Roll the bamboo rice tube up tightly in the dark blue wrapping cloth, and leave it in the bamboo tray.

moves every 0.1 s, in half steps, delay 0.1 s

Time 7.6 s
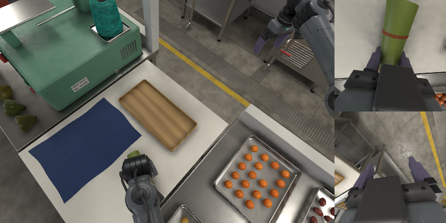C563 R611634388500600500594500535094e617586298 L486677264500600500587500549048e514589184

L471450509500498500500
L441454513500494500500
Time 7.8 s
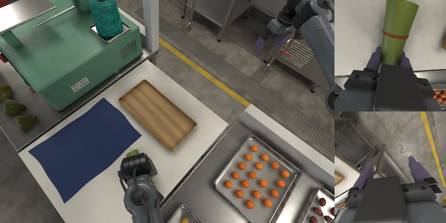C563 R612634388500600500594500535094e617586298 L485673264500600500587500549048e515589184

L416472519500490500500
L402490522500490500500
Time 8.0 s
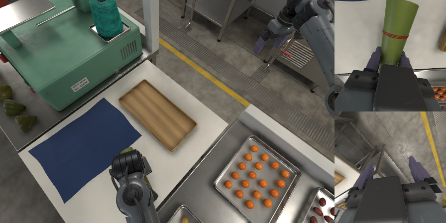C563 R612634388500600500594500535094e617586298 L479668265500600500586500550048e518589187

L398498522500490500500
L398498522498490500500
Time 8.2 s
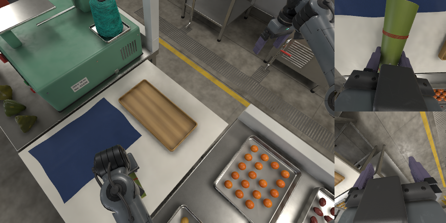C563 R612634388500600500594500535094e617586298 L468667267501600500584499554048e518592195

L396498522498490502500
L394496523500488502500
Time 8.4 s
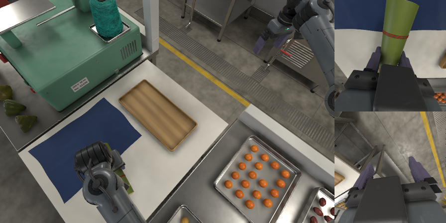C563 R612634388500600500594500535094e617586298 L457667270501600500582499557048e515594203

L396498522500488502500
L399498524500490502500
